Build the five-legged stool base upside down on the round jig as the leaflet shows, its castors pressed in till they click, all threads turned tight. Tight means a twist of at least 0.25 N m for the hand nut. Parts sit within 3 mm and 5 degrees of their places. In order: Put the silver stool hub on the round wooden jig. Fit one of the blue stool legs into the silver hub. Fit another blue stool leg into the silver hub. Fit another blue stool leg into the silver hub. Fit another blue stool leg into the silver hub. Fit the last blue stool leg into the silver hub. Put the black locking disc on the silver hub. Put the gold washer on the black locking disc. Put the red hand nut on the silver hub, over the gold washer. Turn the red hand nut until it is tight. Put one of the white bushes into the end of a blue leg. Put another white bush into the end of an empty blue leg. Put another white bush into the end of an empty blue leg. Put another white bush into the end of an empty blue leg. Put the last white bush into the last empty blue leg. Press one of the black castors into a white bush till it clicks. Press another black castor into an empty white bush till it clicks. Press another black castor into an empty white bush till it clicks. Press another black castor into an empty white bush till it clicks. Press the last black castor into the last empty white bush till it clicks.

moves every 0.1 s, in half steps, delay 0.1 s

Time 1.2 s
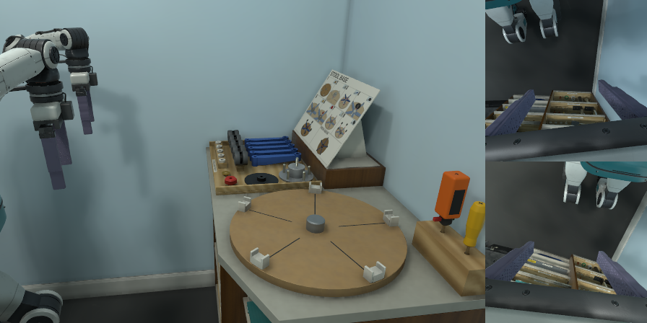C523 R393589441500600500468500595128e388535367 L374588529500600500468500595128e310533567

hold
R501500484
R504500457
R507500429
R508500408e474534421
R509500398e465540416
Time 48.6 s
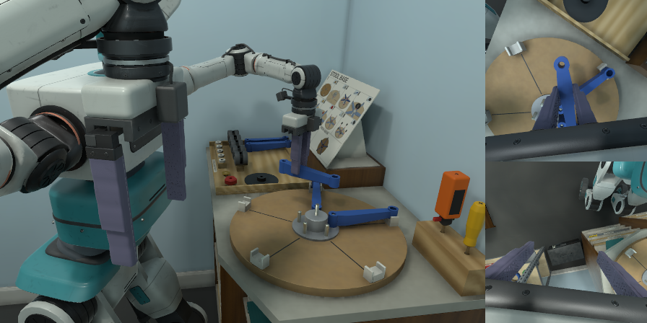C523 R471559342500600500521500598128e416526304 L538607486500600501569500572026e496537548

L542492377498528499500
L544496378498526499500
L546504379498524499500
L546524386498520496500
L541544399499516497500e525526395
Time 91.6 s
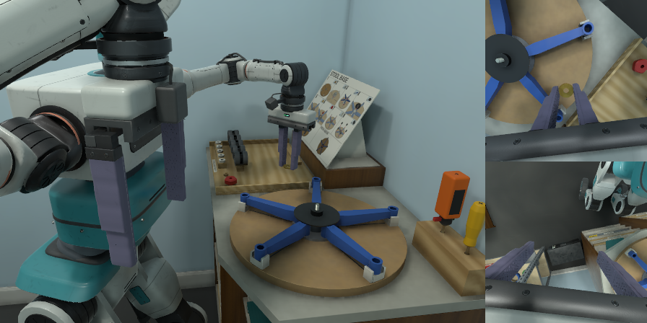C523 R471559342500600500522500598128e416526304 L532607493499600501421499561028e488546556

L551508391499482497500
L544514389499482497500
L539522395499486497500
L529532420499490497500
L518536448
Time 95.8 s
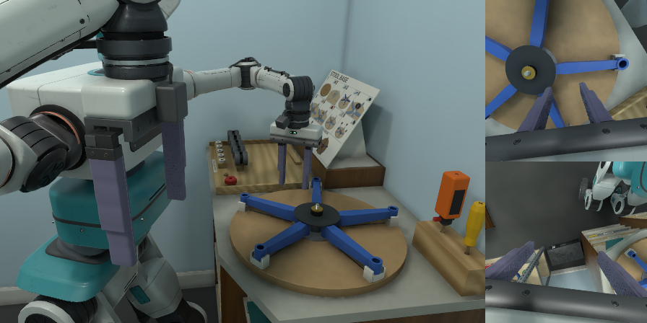C523 R471559342500600500521500598128e416526304 L530613478501600500408501540054e498548547

L428518590501488503500
L426520589501488503500
L426520589501488503500
L428520590502488501500
L429520588502488501500
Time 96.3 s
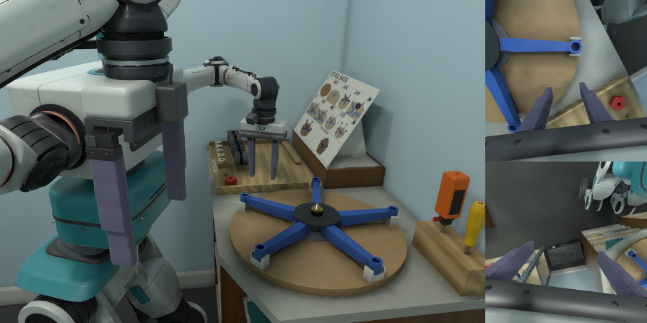C523 R471559342500600500521500598128e416526304 L510618503500600500404500529054e470550567

L427522588501490503500e362502525
L431526585501492503500e360504512
Re503502499 L438530577502492501500e371500496
L453532558500494500500
L470530536
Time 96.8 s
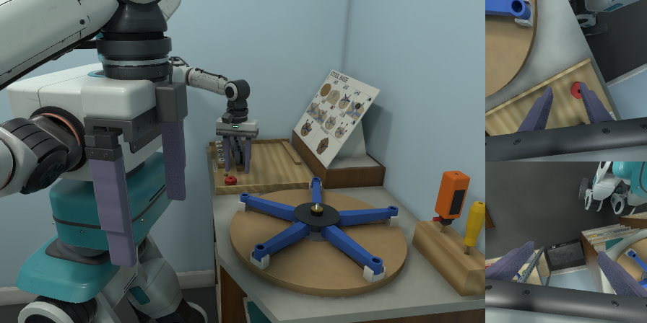C523 R471559342500600500521500598128e416526304 L491625527500600500402500520054e431551572

L486518517
hold
L500500500502498501500
hold
hold
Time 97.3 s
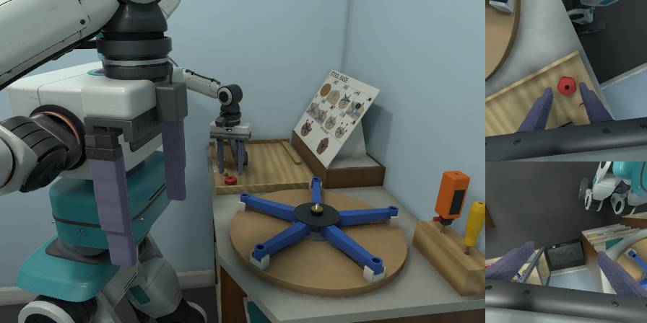C523 R471559342500600500521500598128e417526304 L487629531500600500402500519054e424549571

L500512500
L500524500
L500530500
L501532498
L500526500
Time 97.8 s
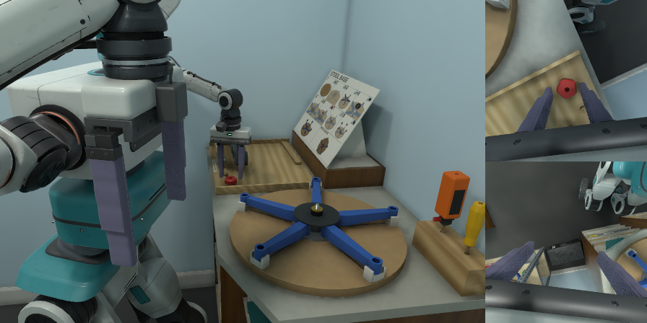C523 R471559342500600500521500598128e417526304 L487633531500600500402500518054e426549572

L500518500
L500510500
hold
hold
L500500500500500500460
L500500500500500500460
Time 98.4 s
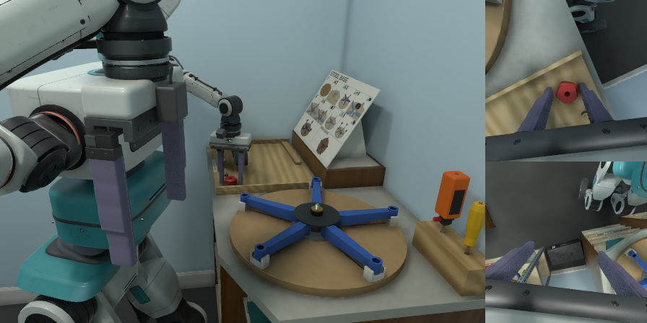C523 R471559342500600500521500598128e417526304 L487638531500600500402500518054e428548572

L500500500500500500460
hold
L500500500500500500460
hold
L500494500
L500468500e485510498
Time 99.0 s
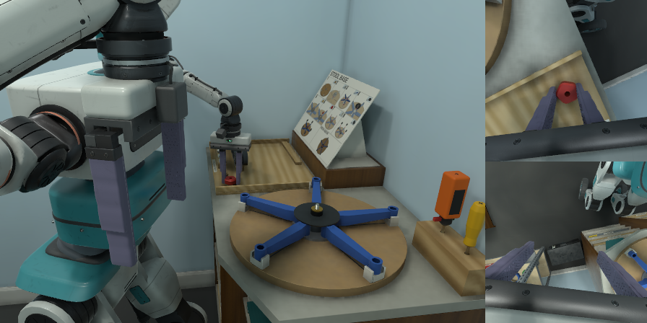C523 R471559342500600500521500598128e417526304 L487638531500600500402500518039e428548572

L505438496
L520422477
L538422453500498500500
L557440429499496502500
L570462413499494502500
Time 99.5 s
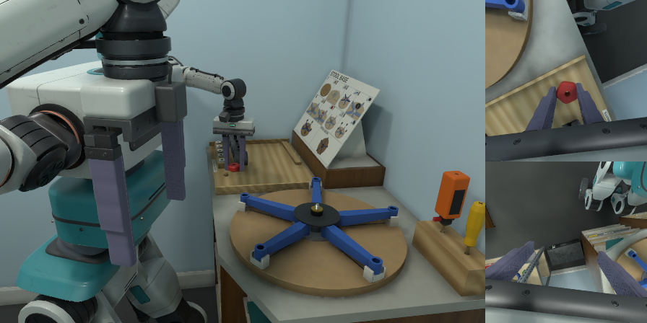C523 R471559342500600500522500598128e416526304 L491622526500600500402500518039e432550572

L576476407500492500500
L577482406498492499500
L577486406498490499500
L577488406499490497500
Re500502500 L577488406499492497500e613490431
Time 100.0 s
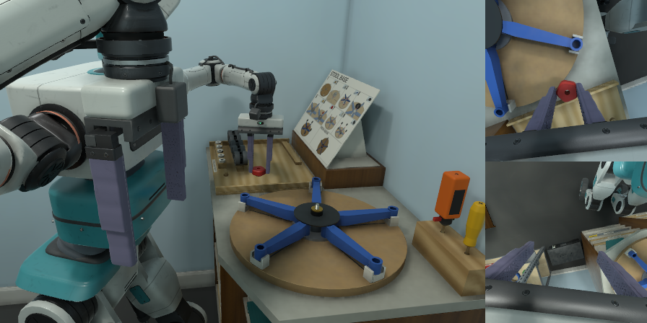C523 R471559342500600500521500598128e416526304 L514614499499600500400499509039e480549562

L577488406498492499500e601488424
L577488406498490499500e590492418
L577490406499490497500e580492412
L577496408499492497500e568494412
L575500412499494497500e556498410
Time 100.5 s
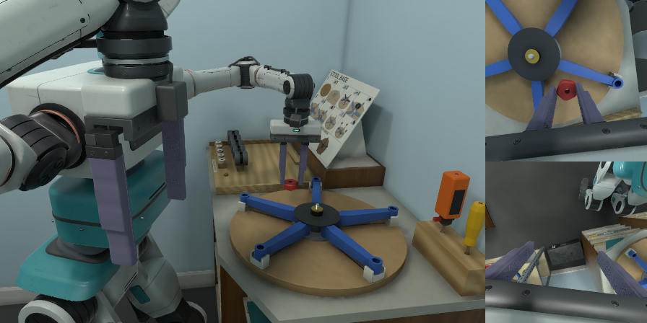C523 R471559342500600500521500598128e416526304 L532611475499600500400499501039e502547543

Re499502502 L560512431499496497500e539502428
L541520452499498497500
L523514476498498496500
hold
hold
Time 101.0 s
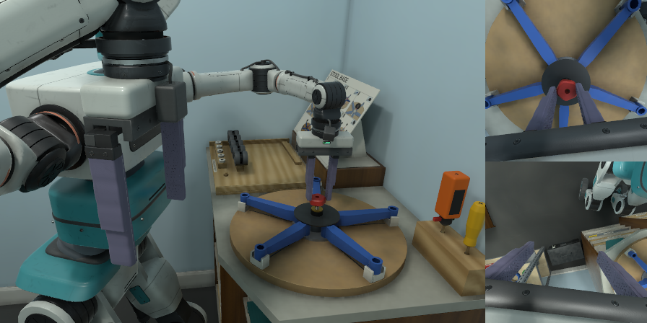C523 R471559342500600500521500598128e416526304 L546613458500600500400500497039e512548525

hold
hold
L503500506
L503500511
L503502511
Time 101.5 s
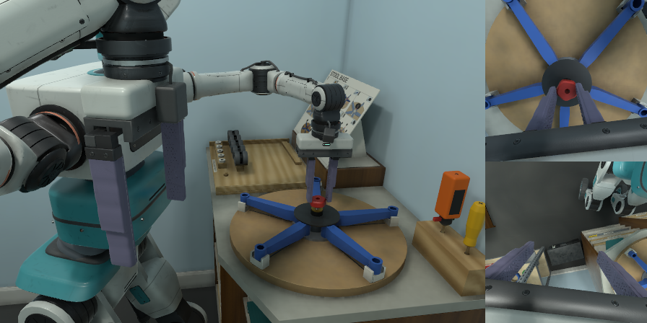C523 R471559342500600500522500598128e416526304 L546614458500600499400500497039e512548526

L500500500500500500500
hold
hold
hold
hold
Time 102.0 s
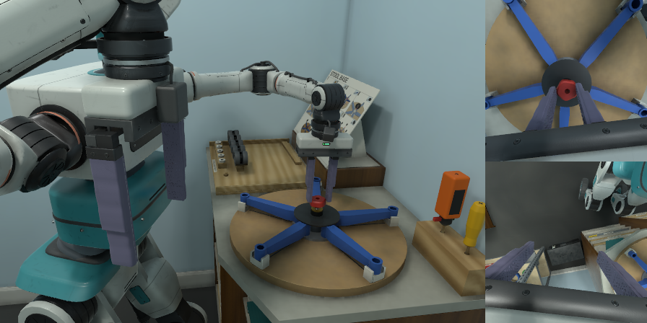C523 R471559342500600500521500598128e416526304 L546614458500600498400500497039e511548526

hold
hold
L502498505503500499500
L502498508
L503502511
L504508509
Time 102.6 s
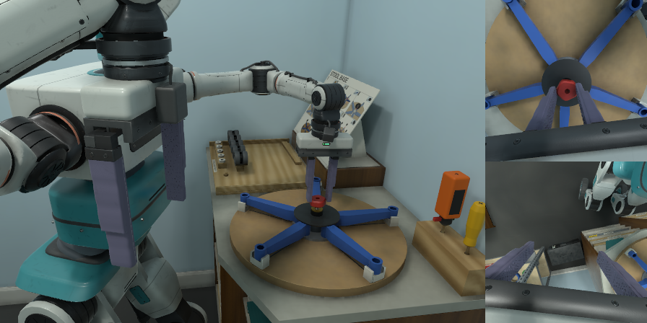C523 R471559342500600500522500598128e416526304 L546614458500600499400500498039e512548526

L504514509
L504516509
L499500502500500500500
hold
hold
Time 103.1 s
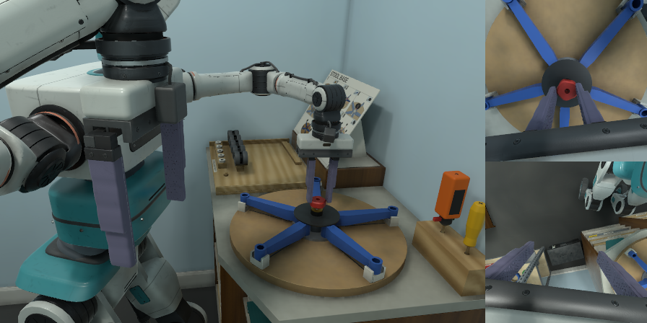C523 R471559342500600500521500598128e416526304 L546615458499600498400499498039e511549526

L501500503
hold
hold
hold
L501504503
L501506503
L501510503
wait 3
L501508503
L502508501
hold
L499508502
hold
hold
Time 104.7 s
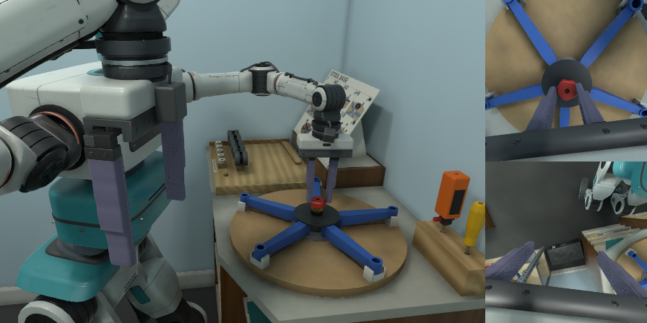C523 R471559342500600500521500598128e416526304 L546615458499600498400499498039e512549526

L500508504
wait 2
L502508505
L504510505
hold
L503508502
L505508503
L506510501
L504508500
L504508498
hold
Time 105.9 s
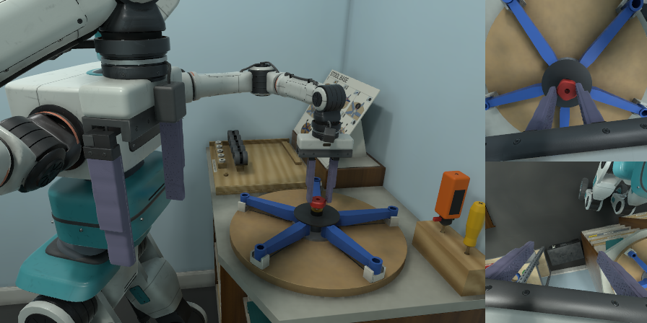C523 R470559342500600500521500598128e416526304 L546615458499600498400499498039e512549526

L501508498
hold
L500508496
L498508496
L497508498
L496508500
hold
L495508502500500500500
L494508503
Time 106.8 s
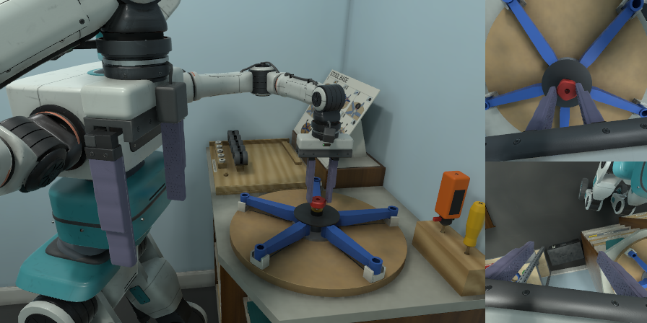C523 R471559342500600500522500598128e416526304 L546615458500600498400500498039e512549526

L495508504
hold
L496508507
L498510508
L500510509
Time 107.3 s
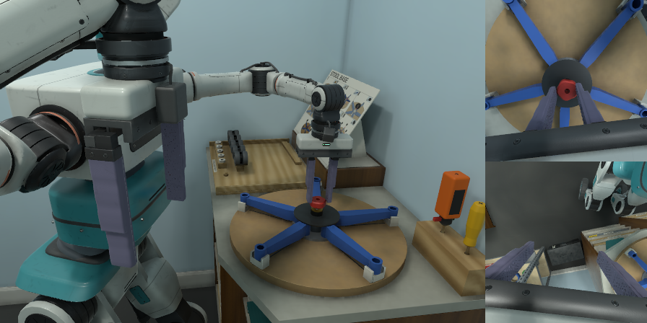C523 R471559342500600500522500598128e416526304 L546615458500600497400500498039e511549527

hold
L501510510
L504510509
L507510508
hold
L509510508
L510510506
L510510503
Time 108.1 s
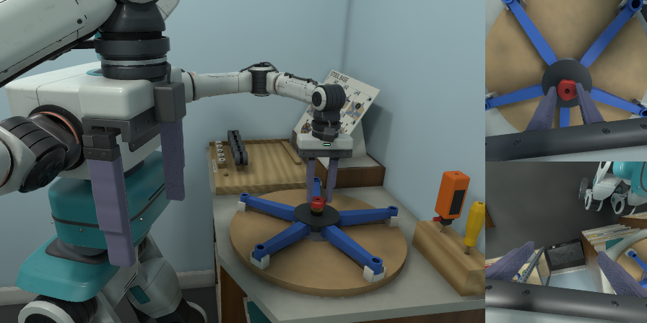C523 R470559342500600500521500598128e416526304 L546615458499600497400499498039e511549526

L506510501
L503508502
L500508500
L497508501
L496508500501502498500
hold
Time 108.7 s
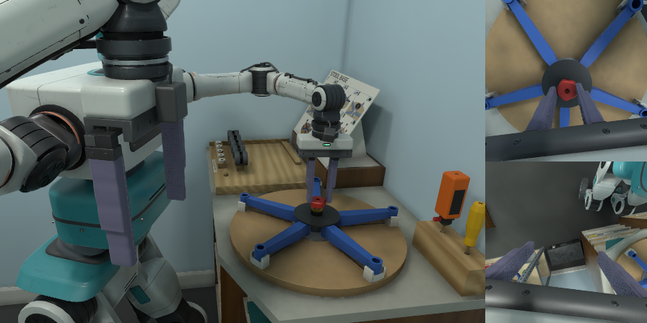C523 R471559342500600500521500598128e416526304 L546615458500600497400500498039e511549526

hold
L496508500502502501500
hold
L495510497
L493510496
L490510497
L490508494500502500500
L488508493
L485508494
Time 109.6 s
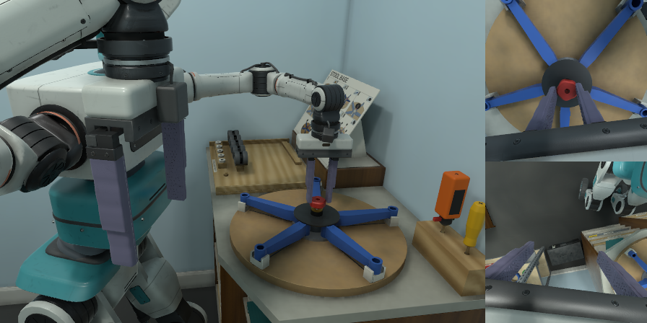C523 R471559342500600500521500598128e416526304 L546615458500600498400500499039e511549526

hold
L487510495
L490510497501502503500
L495512497
L497512498
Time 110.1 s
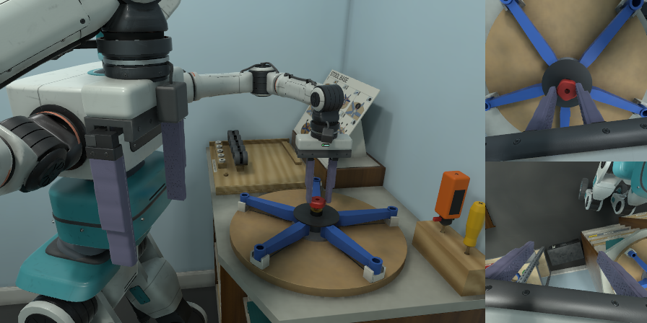C523 R471559342500600500521500598128e416526304 L546615458500600498400500499039e511549526

L502510501
L500508500
L498506499
L499504497
L498506499
L497506498
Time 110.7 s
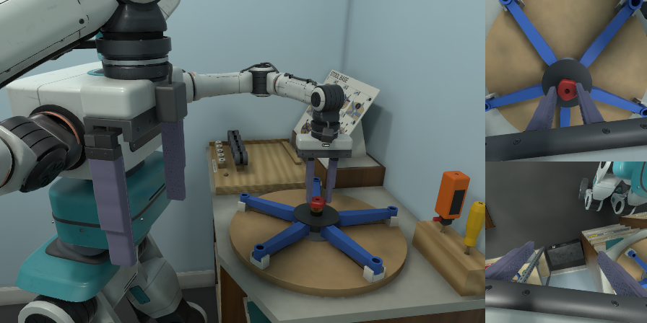C523 R471559342500600500521500598128e416526304 L546615458500600498400500499039e512549526

hold
L495508497
L492508498
L490508497
L488510498
L487510499
L484510500
hold
L486510501502502504500
L490510501
L495510502502504504500
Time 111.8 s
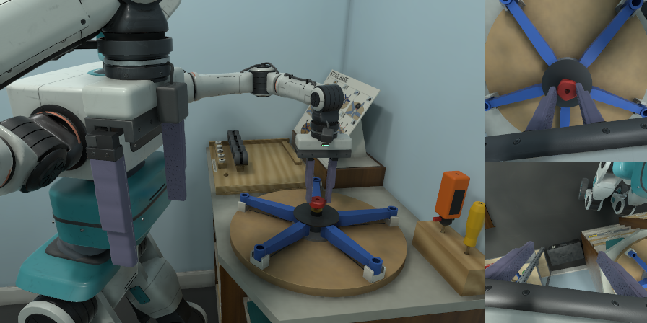C523 R471559342500600500521500598128e416526304 L546615458500600498400500499039e511549526

L497510501
L500510500
L502510501
L502510501501500503500
hold
hold
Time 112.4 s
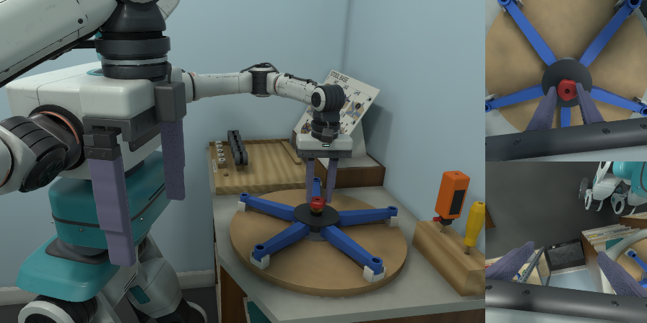C523 R470559342500600500521500598128e416526304 L546615458500600498400500501039e512550526

L501510503
hold
L502508505
hold
L502508508
L503510511
L502510513
L506510515
L506510515
L505510516
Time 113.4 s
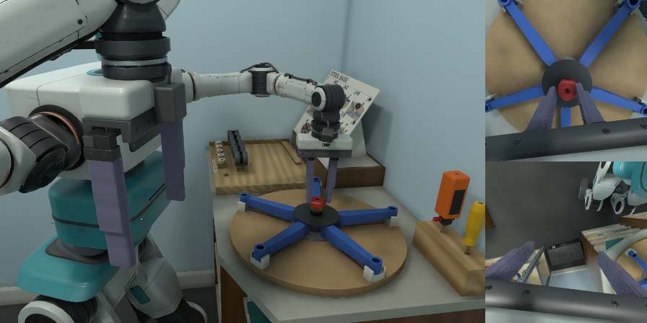C523 R470559342500600500522500598128e416526304 L546615458499600498400499501039e511550526

L505510512
L502508508
L502506505
L498504503
L497504501
